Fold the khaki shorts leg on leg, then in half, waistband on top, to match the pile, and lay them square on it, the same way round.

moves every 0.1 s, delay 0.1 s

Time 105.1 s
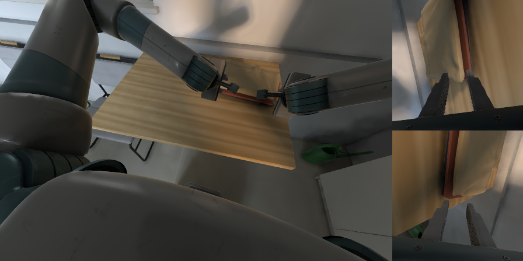C559 R585596349535566566523425563036e634512286 L531596368542565563477575438035e430526360

hold
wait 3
R499500499
hold
hold
R499499500
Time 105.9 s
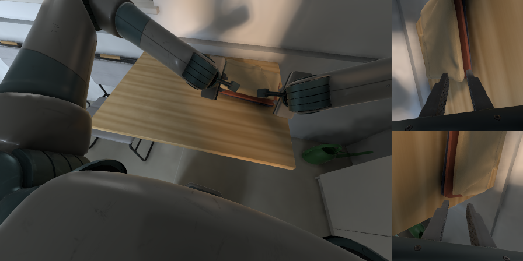C559 R585596349535566566523426563036e634512286 L531596368542566562477574437035e429525359

hold
hold
R501498498499500500512 L498498499500500500512
R503496497499500500524 L495497500499500500524
R506494495498500501500 L489494500498500501500
R509492492497500501512 L484491500497500501512e481489494
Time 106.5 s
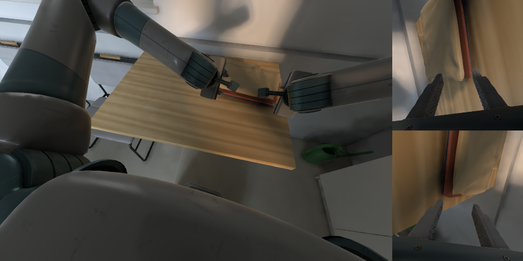C559 R586595349535567565523426563060e635511285 L530595368542566562476574437059e429525359

R512489490495500502500 L479488500495500501500
R515487489494500502512e513486474 L475487500494500502512
R518485487493500502500 L471485501493500502500
R519484486492500502512 L468484502492500502512
R521482484491500502500 L465482502491499503500
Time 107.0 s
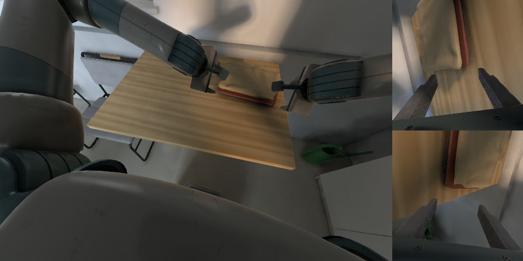C559 R593590344533574559525433570096e641506273 L519590369540573556474567431095e414519354

R522481484491501503512 L463481502491500503512e456483478
R524480483491501503500 L461480501491500503500
R525480483491501503512 L460480501491500503512
R524479483491500503500 L460480501490500503500
R524480483491500503508e510494467 L462480502490500503508
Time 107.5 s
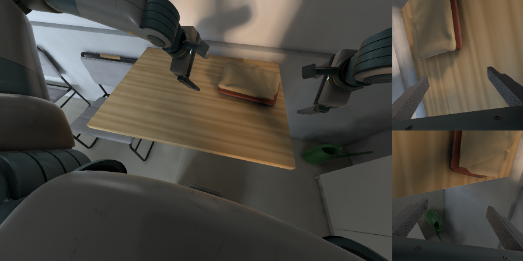C559 R603582338530582548528444578120e649502257 L503582370536581545472556422119e395513344

R522481484491500503500 L463481502491500503500
R521482484491500503500 L465482501492500503500
R520483485492500502500 L467484501492500503500
R518484486493500502500 L470485501493500502500
R516487488494500501500 L475486501494500502500e484499487
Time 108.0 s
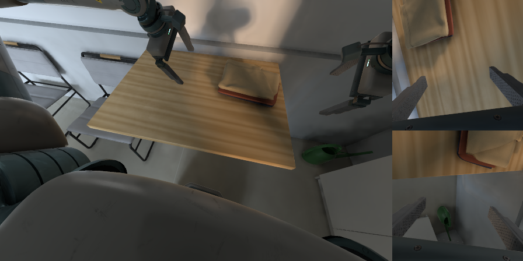C559 R611575332526588539530454584128e652501246 L489575371534587535470546416127e383513337

R513489490495500501500 L478488500495499502500
R509491493496500501500 L484491500496499502500
R507494495 L489494500
R504496497 L494497500
hold
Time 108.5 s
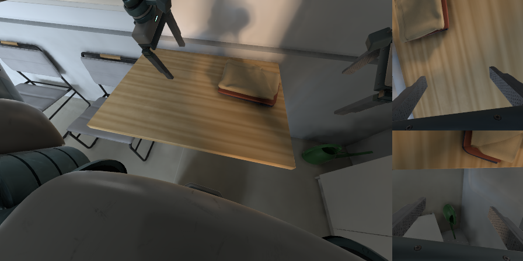C559 R616571329524591533530460587128e653502241 L482571372531590530469540413127e378513333

hold
hold
hold
hold
hold
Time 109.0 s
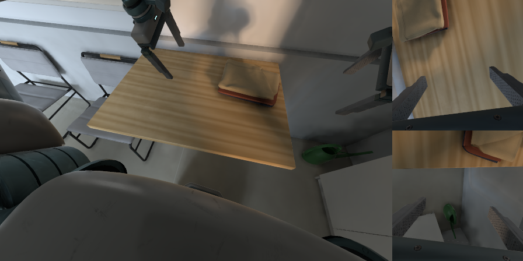C559 R616571329525591533530460587128e654502241 L481571372531590530469540413127e377513332

hold
hold
hold
hold
hold
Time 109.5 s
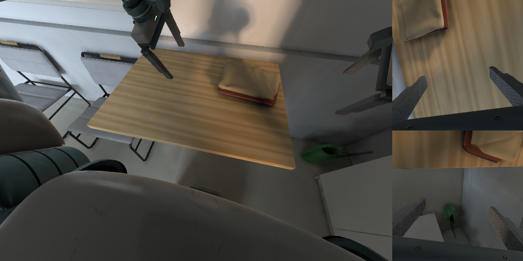C559 R616571329525591533530460587128e653502241 L481571372531590530469540413127e377513332

done
